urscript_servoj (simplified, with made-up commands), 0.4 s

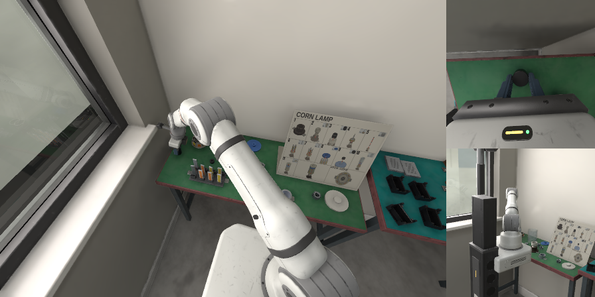R joints -52 65 69 13 39 -55, 472 571 780, -3 20 -98, 99 11 0, 34. Torso joints 524. Base. Camera -5 173 1547, 58 18 -80, 30 -95 0
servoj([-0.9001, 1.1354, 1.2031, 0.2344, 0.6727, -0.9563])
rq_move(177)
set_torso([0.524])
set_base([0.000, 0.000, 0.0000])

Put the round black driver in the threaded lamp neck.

servoj([-0.8756, 1.0360, 1.3233, 0.2510, 0.6643, -1.0303])
rq_move(252)
set_base([0.000, 0.000, -0.0001])
